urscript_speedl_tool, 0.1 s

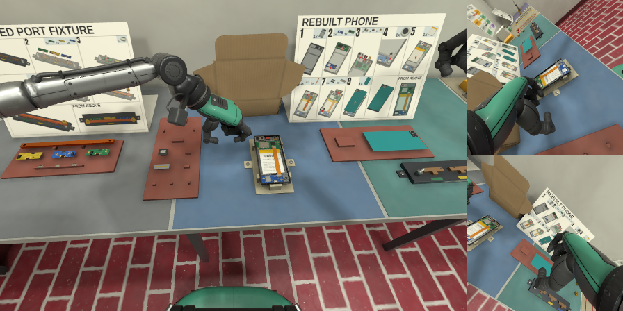R 358 204 294, 0 100 -1, -17 1 98, 24, tips 17 20 106, 16 73 108, 6 44 74, -10 40 66, -21 39 59. L -19 406 347, -3 100 -1, -99 -3 -10, 22, tips 16 -21 107, 17 -72 108, 6 -44 74, -10 -40 66, -21 -39 59. Base. Head 0 45. Camera 495, 0 80 60, 100 0 0

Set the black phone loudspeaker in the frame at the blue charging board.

speedl(in_tool([0.000, 0.000, 0.000, 0.00, 0.00, 0.00]), a=5) # right
rq_move(192) # right
set_thumb([0.000, 0.000, 0.000]) # right
set_index([0.000, 0.000, 0.000]) # right
set_middle([0.000, 0.000, 0.000]) # right
set_ring([0.000, 0.000, 0.000]) # right
set_little([0.000, 0.000, 0.000]) # right
speedl(in_tool([-0.059, 0.258, 0.007, 0.00, 0.00, 0.00]), a=5) # left
rq_move(197) # left
set_thumb([0.000, 0.000, 0.000]) # left
set_index([0.000, -0.024, 0.004]) # left
set_middle([0.000, 0.000, 0.034]) # left
set_ring([0.000, -0.001, 0.034]) # left
set_little([0.001, 0.008, 0.033]) # left
set_base([0.000, 0.000, 0.00])
set_head([0.00, 0.00])
